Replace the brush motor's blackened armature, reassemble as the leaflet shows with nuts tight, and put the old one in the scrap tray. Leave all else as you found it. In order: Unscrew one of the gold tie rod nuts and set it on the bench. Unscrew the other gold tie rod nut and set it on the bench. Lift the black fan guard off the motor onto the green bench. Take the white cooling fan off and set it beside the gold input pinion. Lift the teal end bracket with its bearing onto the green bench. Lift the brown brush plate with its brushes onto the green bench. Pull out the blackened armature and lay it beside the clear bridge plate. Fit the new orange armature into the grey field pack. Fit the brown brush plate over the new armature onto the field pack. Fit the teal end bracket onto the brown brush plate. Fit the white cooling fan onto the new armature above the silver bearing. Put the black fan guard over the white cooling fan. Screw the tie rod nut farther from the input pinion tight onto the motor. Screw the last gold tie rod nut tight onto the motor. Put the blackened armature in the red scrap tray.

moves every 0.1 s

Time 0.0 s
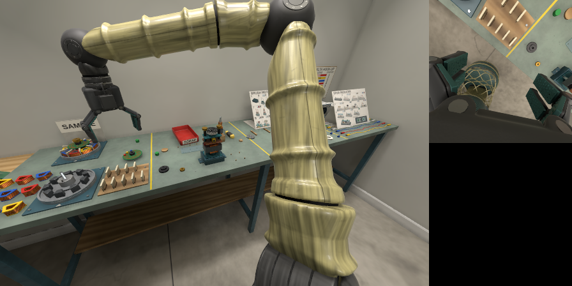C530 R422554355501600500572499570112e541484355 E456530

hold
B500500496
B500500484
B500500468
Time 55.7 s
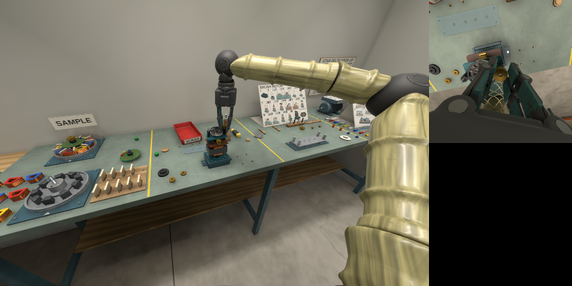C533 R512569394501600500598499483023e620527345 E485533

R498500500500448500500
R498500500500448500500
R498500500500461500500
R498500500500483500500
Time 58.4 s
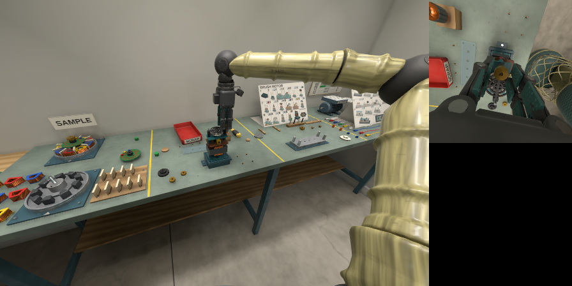C533 R512569394501600500512500401034e618515339 E485533

R500499500500551500500
R500499500500552500500e497486492
R499499499501552500500
R500499499501553500500
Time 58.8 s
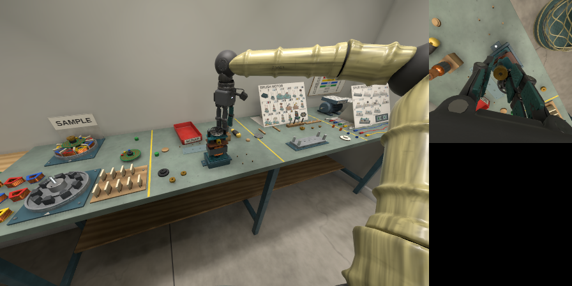C533 R512569394501600499437500422034e616508335 E485533

R499500499500554500500
R499500499500554500500
R499499500500554500500
R500499500501554500500
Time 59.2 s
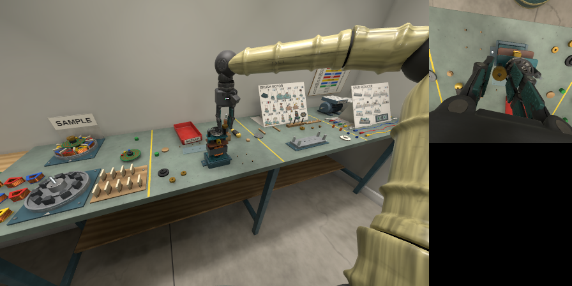C533 R512569394501600499401501483034e612499330 E485533

R500499500501554500500
R499499499500554500500
R499499499500554500500
R499500500500554500500
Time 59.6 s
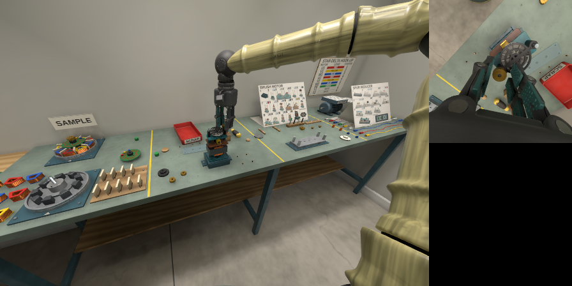C533 R512569394501600499428501570034e606489323 E485533

R500500500500554500500e482478484
R500499500500554500500
R499499499501545500500
R499499499501524500500
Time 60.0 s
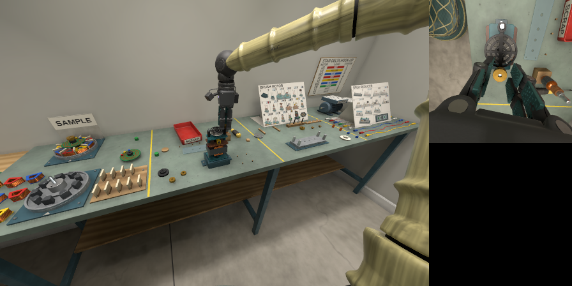C533 R512569394500600500498500600034e597479316 E485533

R500500499500507500500
hold
hold
R499499500500476500466
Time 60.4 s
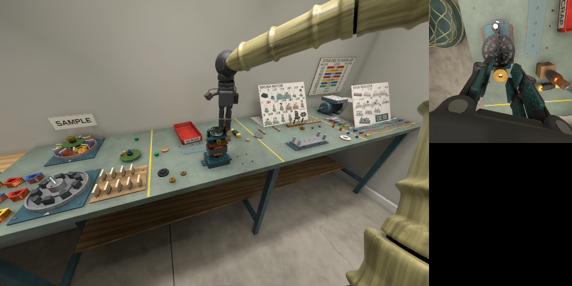C533 R512569394500600500504500600034e596478315 E485533

R499499500500453499500
R501501501500446500500
R500501500500446500500
R500501501500446500500
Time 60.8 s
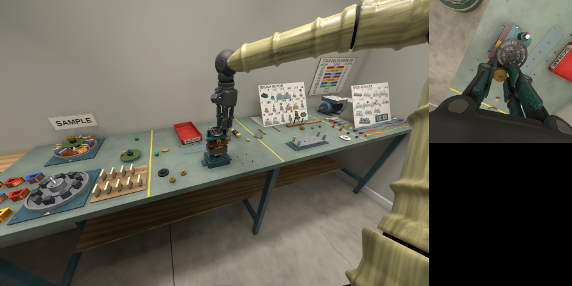C533 R512569394501600500434501575024e606488323 E485533

R500501501500446500500
R500501501500446500500
R499501501500446500500
R499501501500446500500
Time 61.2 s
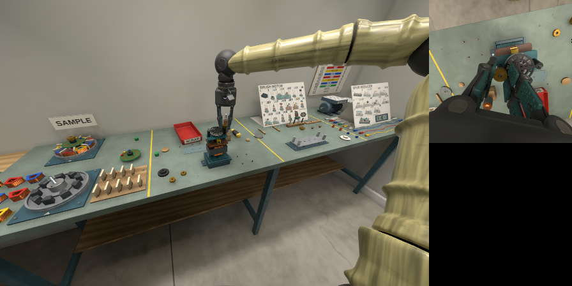C533 R512569394501600499401501512024e612498330 E485533

R499501501500445500500
R498501501500445501500
R498501501500446501500
R498501501500447500500
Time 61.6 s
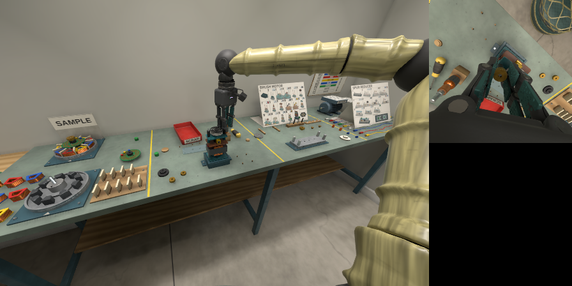C533 R512569394501600500432501427023e616507335 E485533

R497501500500448500500e506521512
R497501500500448500500
R497501501499447501500
R497501500499448501500
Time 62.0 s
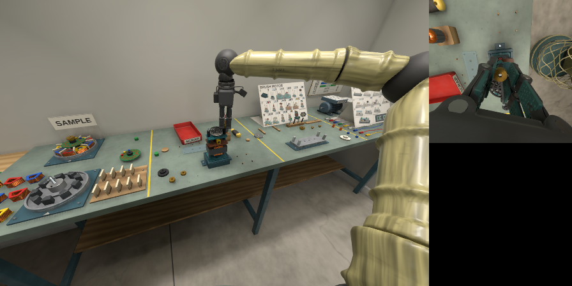C533 R512568394501600500505500400023e618515339 E485533

R497501500500448500500
R497501500500448500500
R497501499500449501500
R497501499500448501500
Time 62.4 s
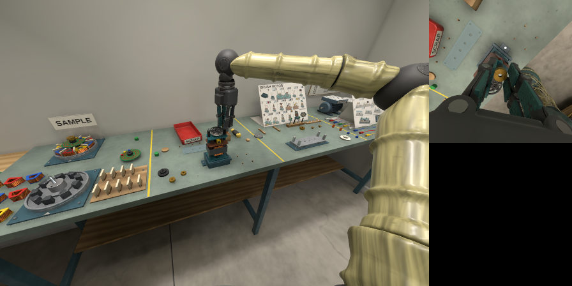C533 R512568395501600500568499426023e620521342 E485533

R497501499499448500500
R497501499499448500500
R498501499500448500500
R498501498500448500500e501516508
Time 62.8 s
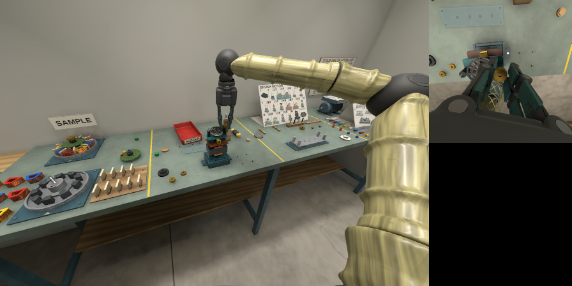C533 R512568395501600500600499506023e620527345 E485533

R498501498500448500500
R499501499499456500500
R499501499499476500500
hold
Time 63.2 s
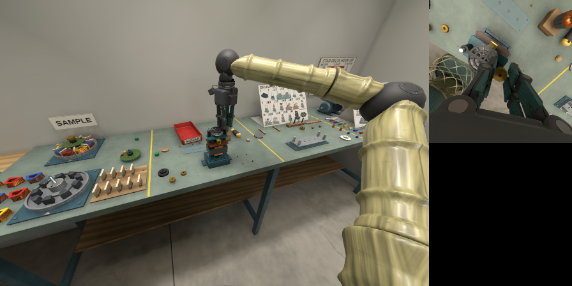C533 R512568395501600500579500562023e620531347 E485533

hold
R499501499500522500510
R499501499500544500500
R499501499500552500500
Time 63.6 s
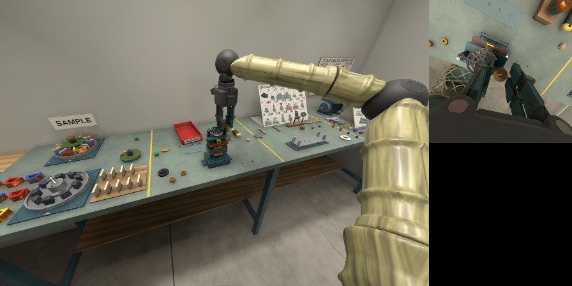C533 R512569395501600500590499543031e620529346 E485533

R499500499500552500500
R499499499500552500500
R499499500500552500500e499490495
R500499500500552500500
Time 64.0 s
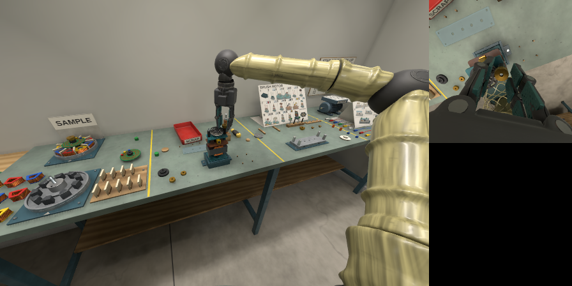C533 R512569394501600500590499456033e620524344 E485533

R500500500500552501500
R499499499500552500500
R499499499500551500500
R499500500500551500500
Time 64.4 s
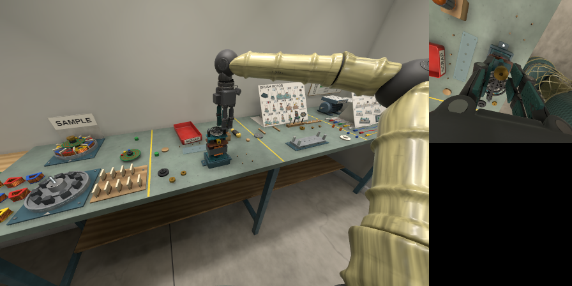C533 R512569394501600500541499409033e618518341 E485533

R500500500500552500500
R500499500501552500500
R500499499501552500500
R499499499500552500500
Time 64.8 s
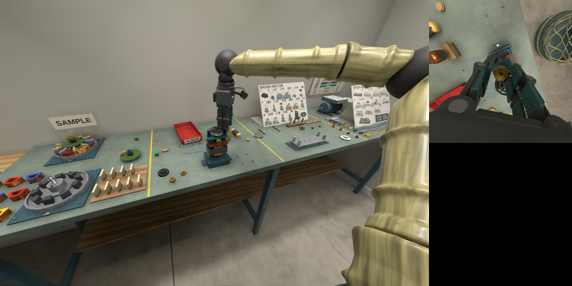C533 R512569394501600500454500411033e617510336 E485533

R499499499500553500500e495485492
R500499500500554500500
R500500500500554500500
R499500500501554500500
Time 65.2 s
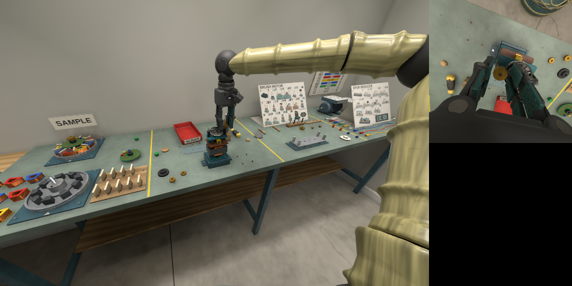C533 R512569394501600499407501463033e614503332 E485533

R499499499500554500500
R500499499500554500500
R500499500500554500500
R499499499500554500500
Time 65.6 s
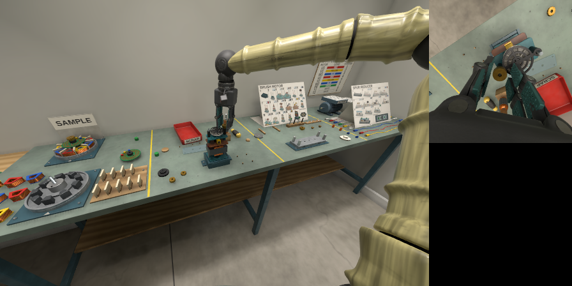C533 R512569394501600499415501553033e609493326 E485533

R499499499501554500500
R499500500501554500500
R499500500500554500500
R500499500500546500500
